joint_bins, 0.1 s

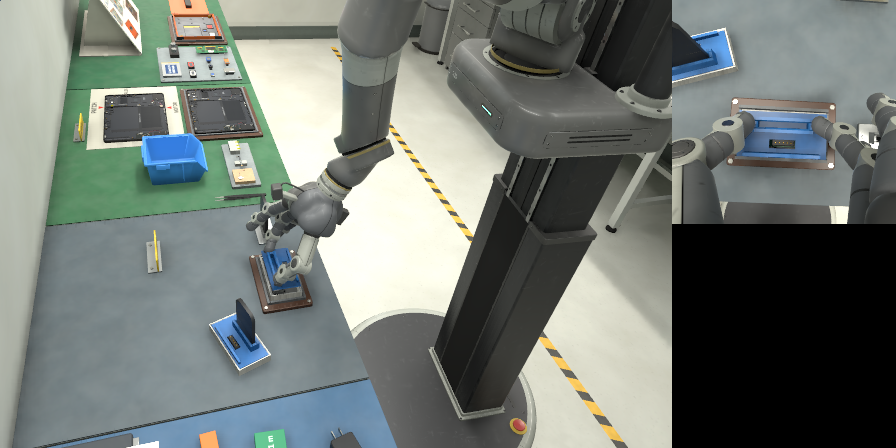R joints -32 67 -21 135 7 -59 138, 480 40 63, 51 4 -86, 7 -100 0, 61, tips 0 -44 175, 30 95 176, 0 41 178, -30 95 176. Torso joints 957. Base. Camera 614 763 771, -24 -73 -64, -97 23 10

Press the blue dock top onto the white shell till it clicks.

128 128 128 128 128 128 128 78 128 128 128 128 128 128 128 128 128 128 128 128 128 128 128 128
